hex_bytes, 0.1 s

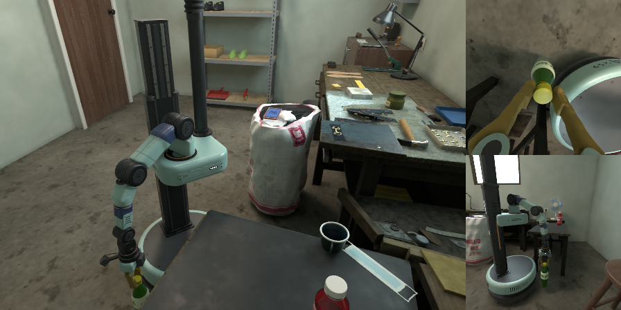R -346 882 667, 0 100 0, 5 0 100, 30. Camera 1167, 0 49 87, 100 0 0

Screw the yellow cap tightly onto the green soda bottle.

7FF7FB86B800800800CB8
